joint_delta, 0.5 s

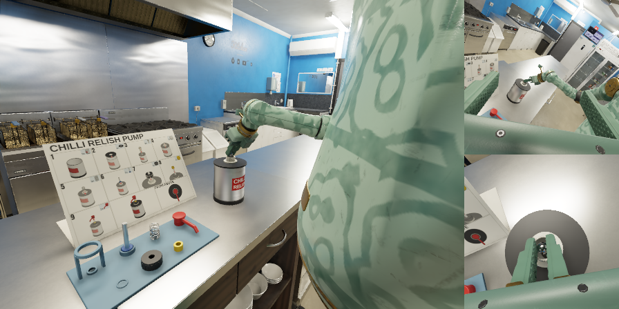R joints -11 40 9 112 41 -86 -111, 397 -500 195, 51 -34 -79, -57 -82 -1, 13. L joints 57 43 -35 89 -67 82 -62, 478 140 557, -2 -100 -7, -94 -1 34, 110. Torso joints 582. Base. Camera 165 282 422, 27 -92 -28, -96 -29 3

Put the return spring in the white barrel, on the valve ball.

R493492512517504484499513 L499501500501500500499500 B500500500
